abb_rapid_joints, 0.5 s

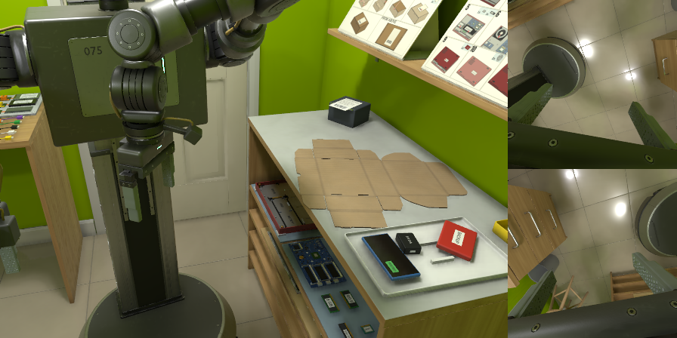R joints 112 41 -115 124 -71 1 92, 475 -274 158, 13 0 -99, -97 19 -13, 110. L joints 119 -3 -105 114 -63 20 76, 388 -17 208, 0 0 -100, 74 -67 0, 110. Torso joints 718. Base. Camera 1051 -114 633, -79 36 -49, 41 91 1
T_ROB_R: MoveAbsJ [112.1,41.0,-114.8,123.9,-71.2,0.5,91.9], vmax, fine, tool0;
T_ROB_R: g_MoveTo 110.0;
T_ROB_L: MoveAbsJ [119.2,-3.3,-105.2,113.8,-62.6,20.1,75.9], vmax, fine, tool0;
T_ROB_L: g_MoveTo 110.0;
Set_torso [718.1];
Set_base [0.0,0.0,0.0];

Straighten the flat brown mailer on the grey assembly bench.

T_ROB_R: MoveAbsJ [112.1,40.8,-114.7,123.9,-71.2,0.5,92.1], vmax, fine, tool0;
T_ROB_L: MoveAbsJ [119.2,-3.2,-105.2,113.9,-62.6,20.0,75.9], vmax, fine, tool0;
Set_base [0.8,0.1,4.7];
